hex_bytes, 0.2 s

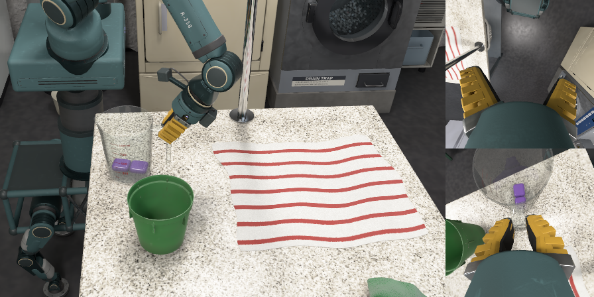R -81 705 951, -57 82 6, 10 0 99, 18. L -42 388 1475, 0 100 0, -13 0 99, 87. Camera 848, 3 62 78, 100 -6 0

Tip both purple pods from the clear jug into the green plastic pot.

84F7FD794800800800E90800800800800800800009
